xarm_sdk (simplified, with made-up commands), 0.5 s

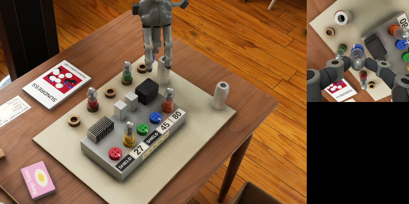R 582 140 247, -1 0 -100, 91 -41 -1, 21, tips 0 -24 175, 30 95 176, 0 21 177, -30 100 174. Camera 1353 -516 1131, -49 44 -75, 60 79 7
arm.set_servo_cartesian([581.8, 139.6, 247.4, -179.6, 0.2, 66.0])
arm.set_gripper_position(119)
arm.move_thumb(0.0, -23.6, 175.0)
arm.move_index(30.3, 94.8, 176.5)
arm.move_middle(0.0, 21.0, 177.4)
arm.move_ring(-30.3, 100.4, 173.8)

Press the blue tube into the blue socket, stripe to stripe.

arm.set_servo_cartesian([641.2, 107.8, 246.4, -179.7, 0.0, 26.7])
arm.set_gripper_position(36)
arm.move_thumb(0.0, 3.8, 162.3)
arm.move_index(30.3, 94.7, 176.6)
arm.move_middle(0.0, -20.8, 154.5)
arm.move_ring(-30.3, 95.4, 175.8)
